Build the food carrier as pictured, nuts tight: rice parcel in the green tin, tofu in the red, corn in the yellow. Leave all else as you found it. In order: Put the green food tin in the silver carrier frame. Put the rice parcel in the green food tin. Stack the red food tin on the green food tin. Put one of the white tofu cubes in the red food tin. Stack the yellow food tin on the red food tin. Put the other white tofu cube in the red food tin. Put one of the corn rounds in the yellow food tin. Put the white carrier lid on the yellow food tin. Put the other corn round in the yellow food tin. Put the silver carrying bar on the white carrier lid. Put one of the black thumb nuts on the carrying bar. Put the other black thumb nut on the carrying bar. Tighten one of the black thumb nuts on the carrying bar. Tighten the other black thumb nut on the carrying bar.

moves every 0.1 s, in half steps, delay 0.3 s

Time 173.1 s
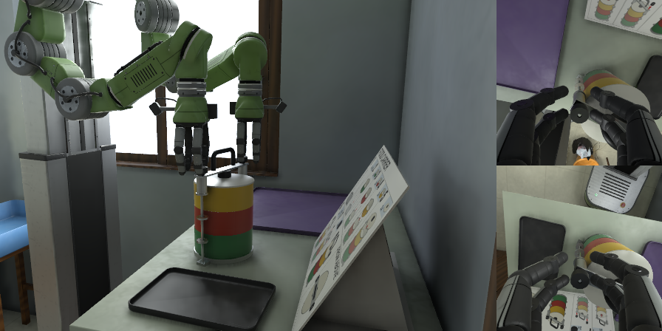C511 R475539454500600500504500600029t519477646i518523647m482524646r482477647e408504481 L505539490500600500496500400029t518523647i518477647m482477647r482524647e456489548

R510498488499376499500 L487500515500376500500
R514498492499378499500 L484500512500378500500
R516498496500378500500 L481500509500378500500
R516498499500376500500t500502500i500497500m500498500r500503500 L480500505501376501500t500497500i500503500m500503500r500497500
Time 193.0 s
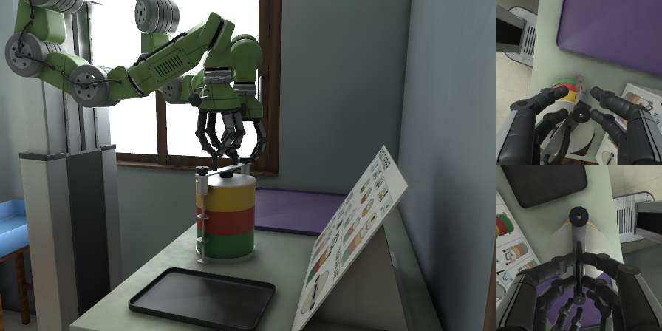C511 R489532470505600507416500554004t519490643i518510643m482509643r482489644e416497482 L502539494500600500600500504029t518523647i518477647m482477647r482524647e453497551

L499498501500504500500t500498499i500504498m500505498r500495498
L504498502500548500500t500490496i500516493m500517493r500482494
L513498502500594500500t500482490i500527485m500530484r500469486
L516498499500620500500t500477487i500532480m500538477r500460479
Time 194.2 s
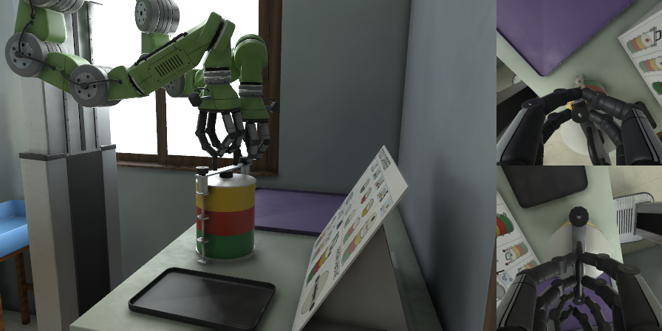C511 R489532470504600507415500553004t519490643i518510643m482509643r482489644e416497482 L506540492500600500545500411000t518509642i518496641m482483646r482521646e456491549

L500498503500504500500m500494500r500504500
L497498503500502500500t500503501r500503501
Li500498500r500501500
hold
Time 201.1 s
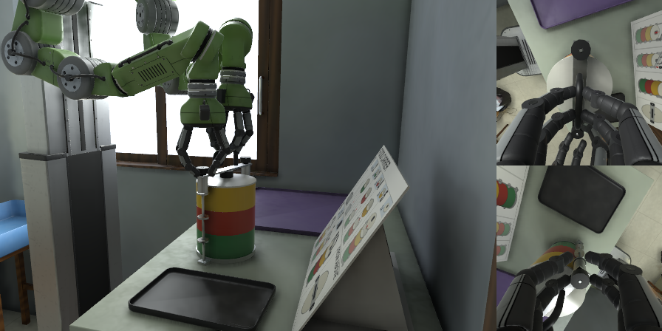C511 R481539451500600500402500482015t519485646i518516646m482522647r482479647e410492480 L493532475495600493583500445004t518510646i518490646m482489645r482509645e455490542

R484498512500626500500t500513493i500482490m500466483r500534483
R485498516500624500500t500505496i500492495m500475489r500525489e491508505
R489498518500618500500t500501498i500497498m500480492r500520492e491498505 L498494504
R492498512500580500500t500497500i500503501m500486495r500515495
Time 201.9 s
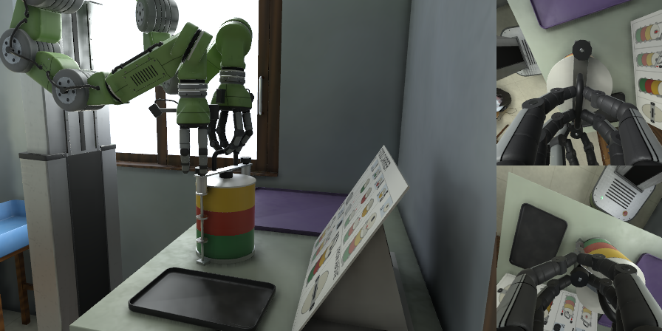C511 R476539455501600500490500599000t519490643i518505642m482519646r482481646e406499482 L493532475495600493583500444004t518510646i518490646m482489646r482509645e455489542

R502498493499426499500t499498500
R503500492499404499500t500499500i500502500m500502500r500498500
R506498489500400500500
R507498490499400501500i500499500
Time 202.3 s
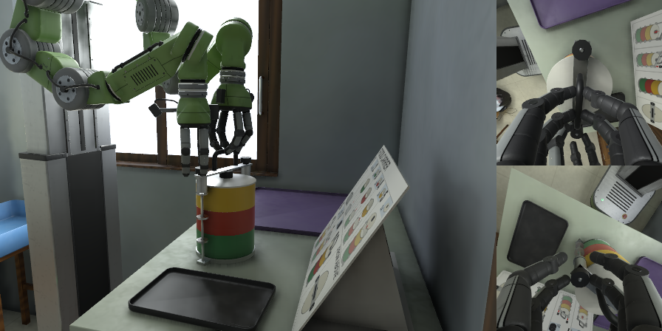C511 R476539454500600500475500597031t518476646i518523646m482522646r482478647e406498482 L493532475495600493583500445004t518510646i518490646m482489646r482509645e455489542

R510496493499400499500t500501500
R511498498499400499500
R513498499500400500500
R514498503500400500500e514490495
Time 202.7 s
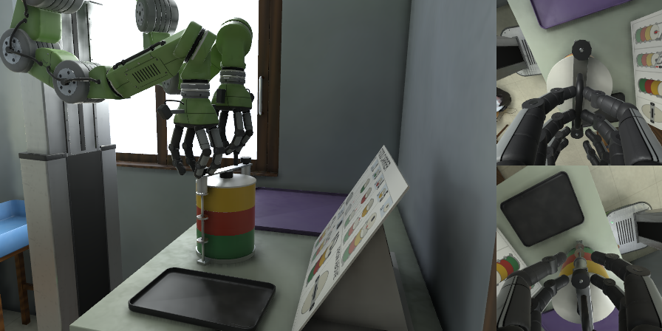C511 R477540452500600500424499565032t519476646i518524646m482524647r482477647e408495481 L493532475495600493583500445004t518510646i518490646m482489646r482509645e455489542

R514496503499408499500t500502500i500498500m500497500r500503500
R507498504499438499500t500507500i500496500m500495500r500505500
R501498504500472500500t500504500i500496500m500499500
R498498504500492500500t500504500i500496500m500501500r500505500
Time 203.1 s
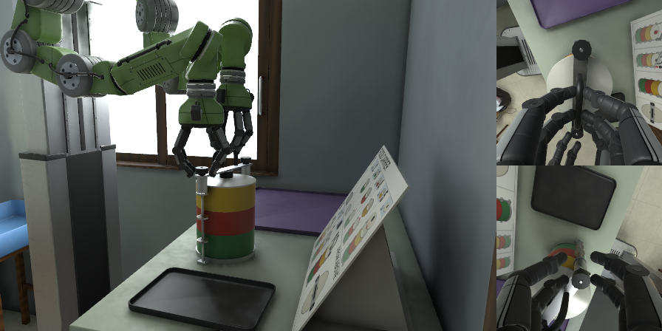C511 R481540451500600500400500490030t519477646i518523646m482523647r482477647e410491480 L493532475495600493583500445004t518510646i518490646m482489646r482509645e455489542

R497498503500504500500t500504500i500496500r500501500
R490498501499548499500i500496501r500500499
R483498502499594499500t500499500i500499500m500498499r500502499
R480498505500620500500t500505498i500491496m500488496r500513496
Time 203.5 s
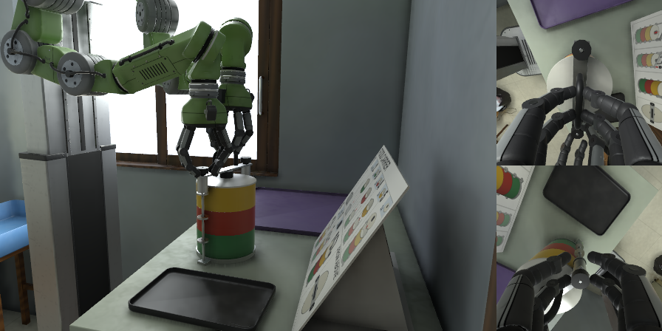C511 R481539451499600500405500470020t519482646i518519646m482523647r482481647e411490480 L493532475495600493583500445004t518510646i518490646m482489646r482509645e455490542

R480498508500624500500t500516493i500476489m500473490r500527489
R483498511500624500500t500525487i500466480m500462481r500539479
R484498515500626500500t500520488i500472482m500461478r500540476
R488498519500626500500t500512493i500484490m500468485r500533483
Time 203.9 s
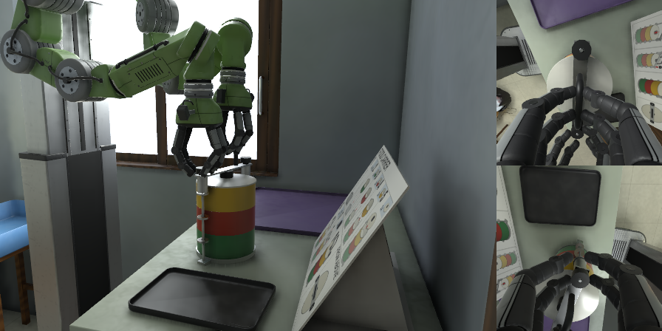C511 R479540451500600500403500524014t519485646i518515646m482521646r482481646e409494480 L493532475495600493583500445004t518510646i518490646m482489646r482509646e455490542

R491498519500618500500t500507496i500489494m500473489r500528487e496510504
R495498515500578500500t500501499i500497498m500480493r500520492
R497498508501536501500t500490502i500511503m500493498r500505498
R497498503501512501500t500483503i500521505m500503500r500494500
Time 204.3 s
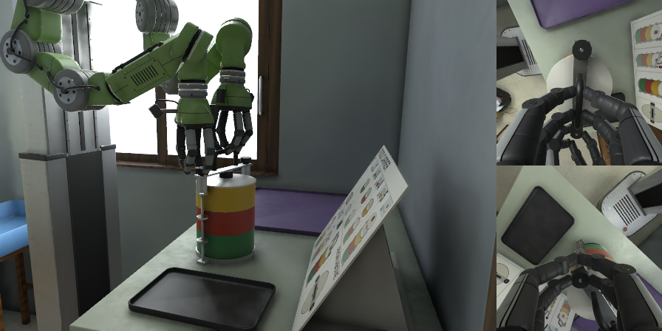C511 R476540453500600500457500590000t519494643i518504641m482520646r482483646e407499481 L493532475495600493583500445004t518510646i518490646m482489646r482509645e455490542

R497498503t500484503i500520505m500504500r500493500 Lt501471483m499540472
R497498503500502500500t500491502m500504501r500493501
Ri500505501
Rr500499500
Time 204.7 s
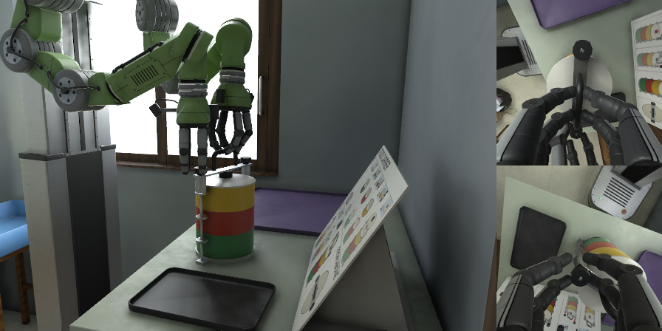C511 R476539455500600500492500600012t519484644i518512644m482520646r482482646e406499482 L493532475495600493583500444004t518510646i518490646m482489646r482509645e455489542

Rm500499500
Rt500501500i500499500m500499500
hold
R498498504t500501500
hold
hold
R498498504
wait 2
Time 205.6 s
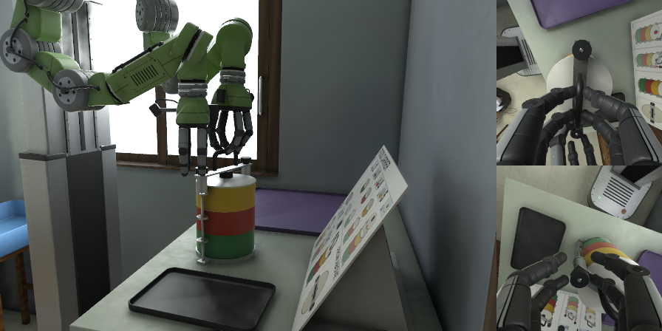C511 R476539455500600501493499600032t519476646i518524646m482523647r482476646e406499482 L493532475495600493583500445004t518510646i518490646m482489646r482509645e455489542

R498498504 L498498504
hold
L498498504500500500500
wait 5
R497496497499468499500 L500496503t500479489i500531482m500530482r500472483
R500492492499434499500 L500494503500498500500t500494497i500510496m500510496r500491496
R502490490500418500500 Lt500501500i500499500m500499500r500501500
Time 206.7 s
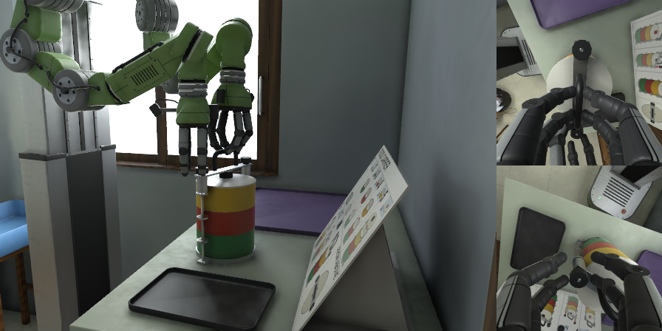C511 R476539455500600501493499600032t519476646i518524646m482523647r482476646e406499482 L493532475495600493583500445004t518510646i518490646m482489646r482509645e455489542

R505488490500416500500 L501496507i500500499m500501500
R506486492499416501500 L511500520i500500499m500500499
R509484497499420499500t500502500i500498500m500497500r500502500 L523504536503502497500t500501500i500500499m500500499r500500499
R520484522502448496500t500504500i500495500m500495500r500504500 L538512558506502495500t500505500i500494500m500495500r500505500
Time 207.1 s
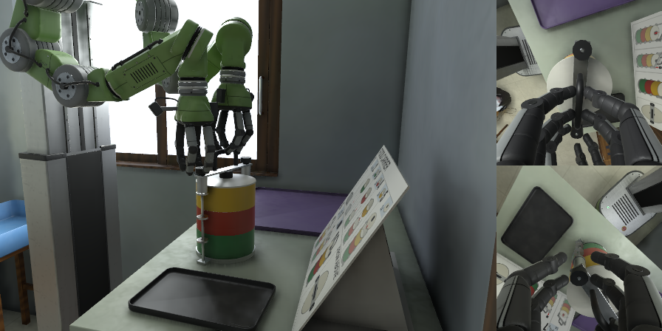C511 R476538454500600501451499587031t519476646i518524646m482523647r482476646e407497481 L493532475495600493584500445008t518512647i518488647m482487646r482511646e455489541

R534484548504480496500t500504500r500504500 L546516572507502493500t500511500i500488500m500488500r500513500
R544482568507498496500t500503499i500495499m500494498r500505499 L544516571509502495500r500512501
R548480575509500495500t500511496i500484494m500483493r500516494 L536514559507498496500m500494501r500507501
R542484562507500493500t500501500i500497499m500497499r500502499 L517514536506470497500i500498500
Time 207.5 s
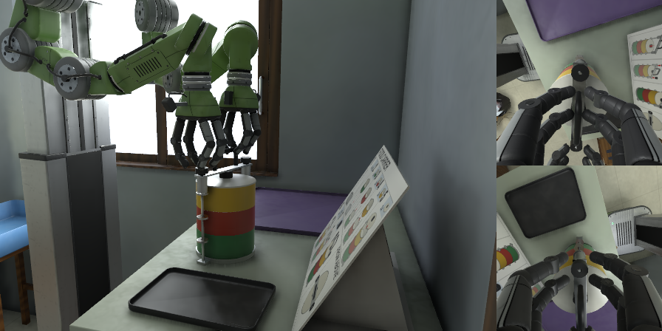C511 R479535455501600502418500557026t519479646i518521646m482520647r482479646e408493481 L499534483498600496583500445014t518515647i518485646m482484646r482514646e455490545

R528488545506500495500t500506498i500491497m500491497r500509497 L499514517501438499500m500501500
R513492523t500512495i500483492m500480491r500518492 L486512505501422499500
Rt500523488i500468481m500467480r500532482 L484510504500418500500
Rt500522488i500467479m500466478r500534479 L484506501500418500500
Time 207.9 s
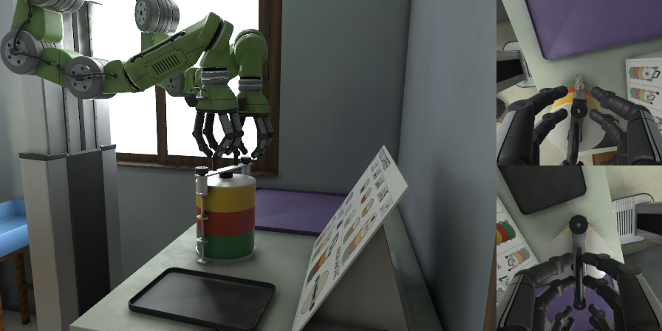C511 R488532468504600506417500556012t519485645i518513644m482512644r482487644e414492482 L505537494500600500590500456031t518523647i518476646m482476647r482523647e456491550

L487504501500424500500
L493502501500452500500
R500496503 L497500503500480500500
R500496503500498500500
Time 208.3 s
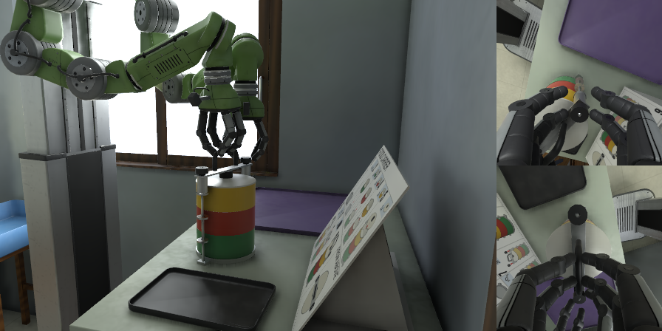C511 R490532470505600507417500556005t519489643i518510643m482509644r482489643e415493482 L503539494500600500599500512031t518523647i518477646m482477646r482523647e454496551

hold
hold
hold
hold
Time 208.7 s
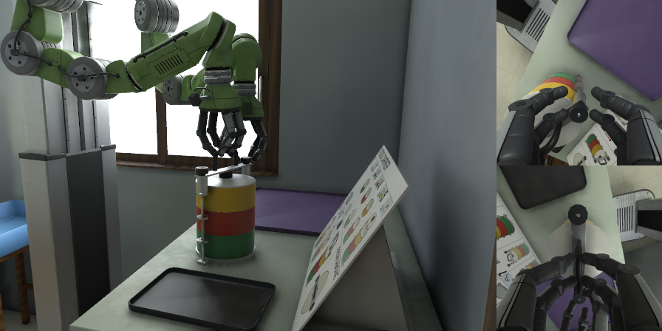C511 R490532470505600507417500556004t519489643i518510643m482509644r482489643e415492482 L502539494501600500596500527031t518523647i518477646m482477646r482523647e454497551

L497500503
L497502503
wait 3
L499498501500498500500t500495500i500505500m500504500r500495500
Li500509500
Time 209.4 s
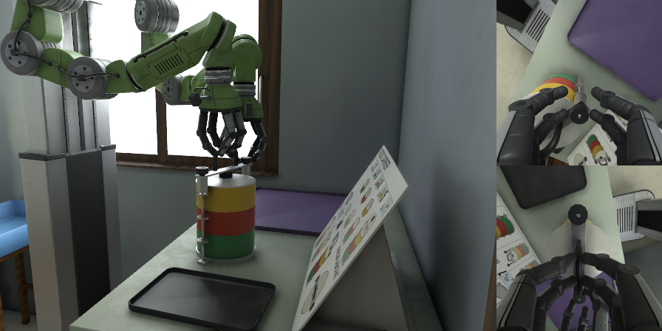C511 R490532470505600507417500556004t519489643i518510643m482509644r482489643e415492482 L502539494500600500596500527031t518523647i518477646m482477646r482523647e454498551

L497498503500496500500t500495500i500504500m500504500r500494500
L498498504499504501500t500495500i500505500m500504500r500500499
L506500503499546501500t500498499i500503499m500503499r500494498
L514500503500594500500t500490496i500516494m500516494r500481493
L517498501500618500500t500482491i500528486m500529486r500467485
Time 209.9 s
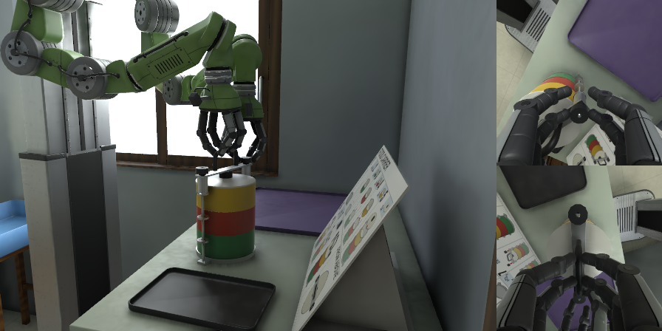C511 R490532470505600507417500556004t519489643i518510643m482509644r482489643e415492482 L502539494500600500596500529020t518518647i518483646m482480646r482521647e454498551

L516498496500624500500t500476487i500533479m500539478r500459476
L514498492499626499500t500484490i500523485m500537479r500461477
L513498491499628499500t500490494i500514492m500530485r500469484
L510496490499626499500t500497498i500504498m500520492r500479491
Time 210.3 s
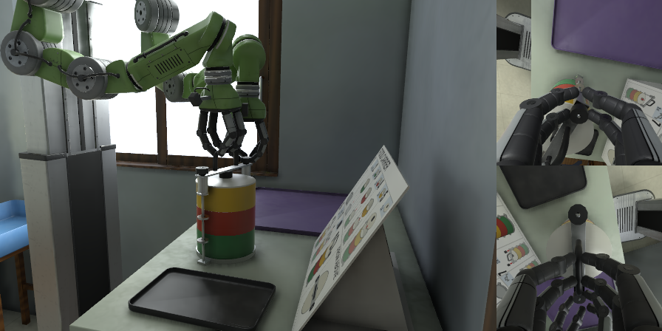C511 R490532470505600507417500556004t519489643i518510643m482509644r482489643e415492482 L504540494500600500597500476000t518508643i518496641m482481646r482519646e455495550

L510496490499618499500t500501500i500499500m500514495r500485495
Rm500469479r500535477 L509496495500578497500t500505501i500494502m500507497r500491497
L506496500500536497500t500511503i500485504m500497500r500501500
L504494504500510497500t500515503i500480505m500489502r500508501
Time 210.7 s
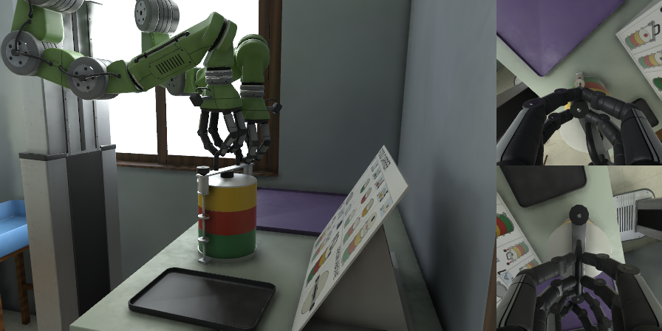C511 R490532471505600508417500556004t519489643i518510643m482508643r482488644e415493482 L506540491499600500542501409000t518508642i518497641m482486645r482515645e457490548

L504496504499504499500t500511503m500489502r500509501
L501498501499502499500i500491502m500490502r500508501
Lm500496501r500504501
L497498500m500499500r500501500
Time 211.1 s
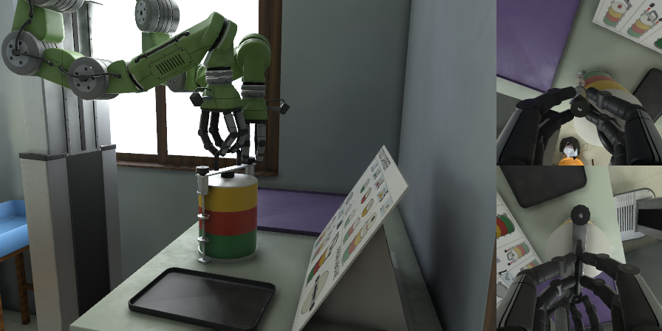C511 R490532471505600507417500556004t519490643i518510643m482508643r482487644e415493482 L507540490499600500507500400018t518519645i518484645m482484645r482518646e457488547

Lm500501500r500499500
Lt500499500i500501500
hold
L497498500
L496498498
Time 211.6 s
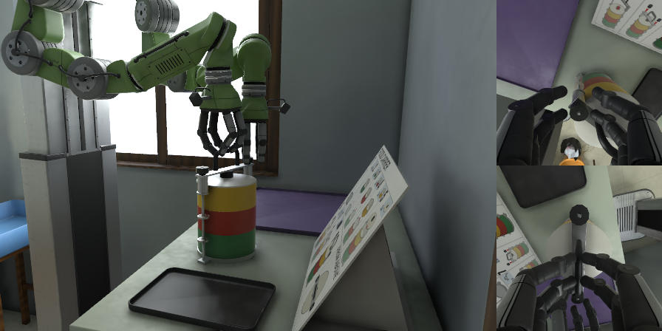C511 R490532471505600507417500556004t519490643i518510643m482508643r482488644e415493482 L508540490500600500506500400033t518525647i518476646m482476647r482525647e457488547

hold
L497498500
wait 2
Rt500511495i500482491m500483491r500519490 L501496507500470500500
Rt500499500i500499500m500499500r500501500 L504492513500438500500
Ri500501500m500501500r500499500 L502490514500420500500
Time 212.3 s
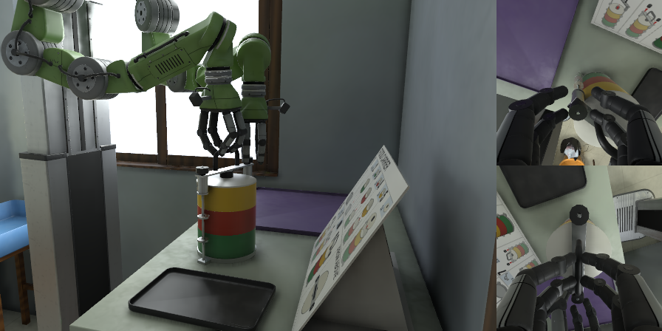C511 R490532471505600507417500556004t519490643i518510643m482508643r482488644e415492482 L508539490500600500506500400031t518524647i518477646m482476647r482524646e457488547

R496494498t500499500i500501500m500501500r500499500 L495488513500416500500
R497478497499500501500t500499500i500501500m500501500r500499500 L492488512500416500500
R497458494496500501500t500498500i500501500m500501500r500498500 L491482511500422500500
R501446480494500503500t500491501i500509501m500510501r500492501 L497460511501448501500
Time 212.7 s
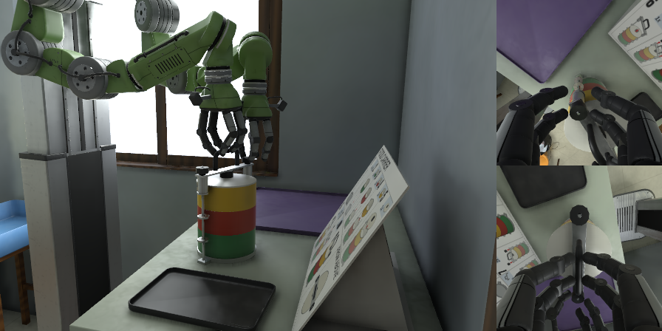C511 R490532471505600507417500556009t519488644i518512644m482511645r482486644e415492482 L508538492500600500547500412031t518524647i518477646m482476647r482524646e457489548

R500448459496500504500t500494501i500506501m500508501r500495501 L508436514t500503500i500497500m500497500r500503500
R504458431494500505500t500490502i500511502m500512502r500491502 L534434534t500509500i500491500m500492500r500508500
R506470415493500504500t500487502i500513501m500514501r500488501 L556448554t500509500i500491500m500491500r500509500
R506480424494500503500i500513501m500513501r500488501 L562466557
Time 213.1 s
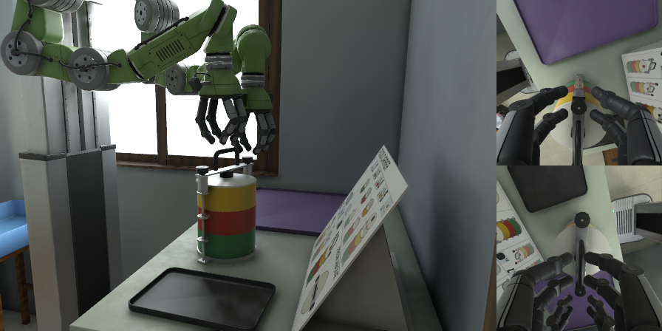C511 R490525468504600505417500556015t519484644i518515645m482513645r482483645e416487482 L507534493500600500580500440031t518524647i518477646m482476647r482524646e457490549

R503484445494500503500 L551478548501500499500
R500492473t500497500e513500488 L527488529e512482508
R496494493r500498500e509508495
hold
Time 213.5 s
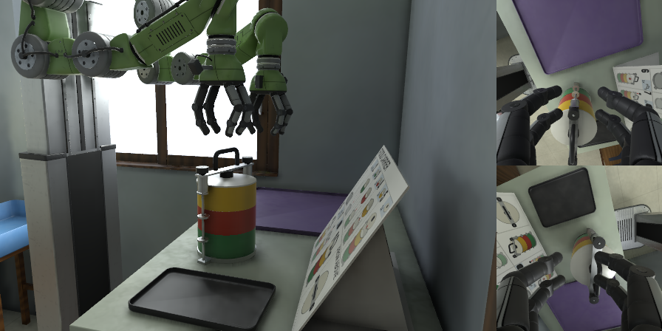C511 R491518451501600501417500556045t519469647i518530646m482530647r482470646e421480477 L518523503499600500581500441049t518533647i518468647m482468647r482532647e461482551

R496498501
hold
hold
hold
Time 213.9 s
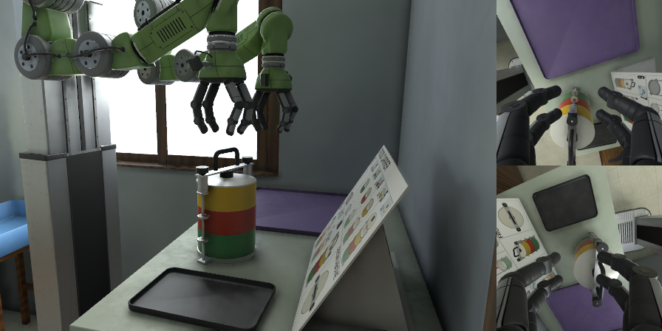C511 R491517449500600500417500556050t519467647i518533646m482532647r482467646e423480475 L520521506500600500581500442050t518533647i518467646m482467647r482533647e462480552

hold
hold
L497498503
hold
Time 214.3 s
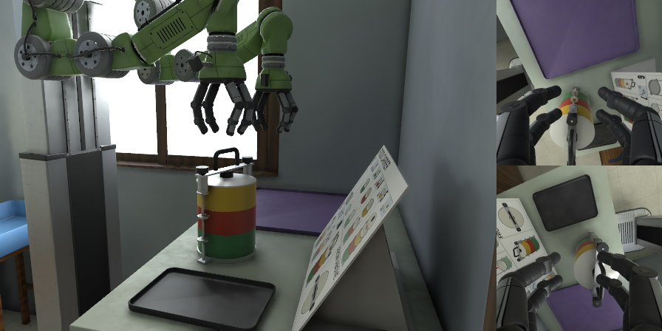C511 R491517449500600500417500556050t519467647i518533646m482532647r482467646e423480475 L521522506500600500581500442050t518533647i518467646m482467647r482533647e463480552

hold
hold
hold
hold
hold
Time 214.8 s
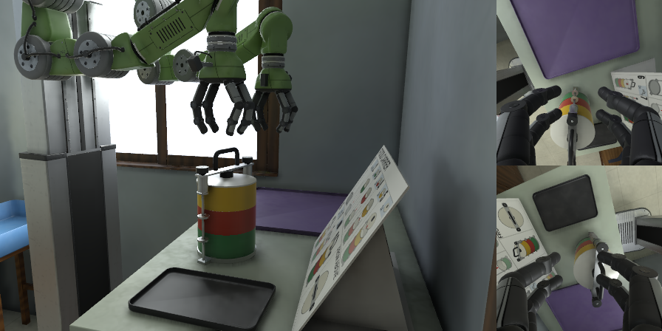C511 R491517449500600500417500556050t519467647i518533646m482532647r482467646e423480475 L520522506500600500581500442050t518533647i518467646m482467647r482533647e462480552

hold
hold
hold
hold
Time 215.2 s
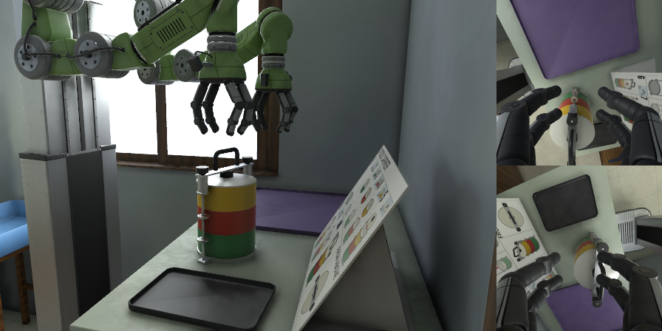C511 R491517449500600500417500556050t519467647i518533646m482532647r482467646e423480475 L521522506500600500581500442050t518533647i518467646m482467647r482533647e463480552

done
